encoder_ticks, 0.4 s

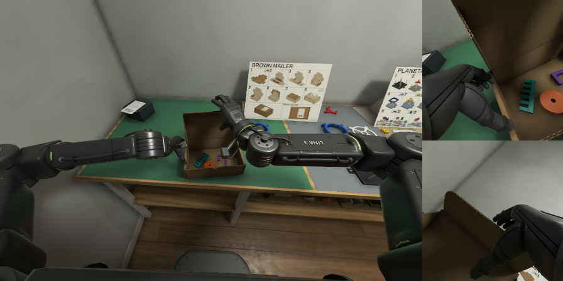R joints 84 43 -95 131 -13 -61 95, 520 -8 235, 71 37 -59, 53 27 81, 81, tips 13 -10 103, 18 89 104, 4 90 106, -10 90 102, -23 85 87. L joints 76 55 -89 130 40 -70 99, 467 123 83, 4 -32 -95, -98 -18 2, 71, tips 15 3 104, 19 -81 105, 3 -80 106, -11 -81 102, -23 -80 90. Torso joints 656. Base. Head 2 47. Camera 128 3 526, 68 2 -73, 4 -100 0
3001,2540,965,3534,1903,1359,3133,81,13,-10,103,18,89,104,4,90,106,-10,90,102,-23,85,87,2917,2679,1031,3530,2508,1252,3179,71,15,3,104,19,-81,105,3,-80,106,-11,-81,102,-23,-80,90,656,0,0,2048,2071,2584

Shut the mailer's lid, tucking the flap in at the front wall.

3253,2468,1022,3469,2497,1335,2937,81,13,-11,103,17,89,105,4,90,106,-10,90,102,-24,88,86,2891,2668,1021,3521,2471,1252,3192,56,12,0,105,17,-79,106,3,-80,106,-11,-81,102,-23,-81,89,654,0,0,2048,2071,2584
